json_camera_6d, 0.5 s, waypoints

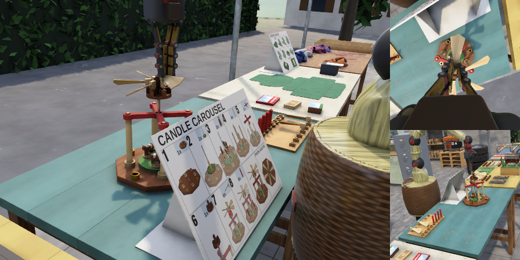R -78 -157 866, -2 93 37, -80 21 -57, 10. Base. Camera 500, 5 -93 -38
{"arm": {"position": [-0.078, -0.157, 0.866], "rotation": [0.605, 0.311, -0.732, -0.796, 0.210, -0.568], "gripper": 0.010}, "base": [0.000, 0.000, 0.000]}

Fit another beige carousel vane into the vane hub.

{"arm": {"position": [-0.077, -0.141, 0.872], "rotation": [0.605, 0.317, -0.730, -0.796, 0.211, -0.568], "gripper": 0.000}, "base": [0.000, 0.001, 0.000]}
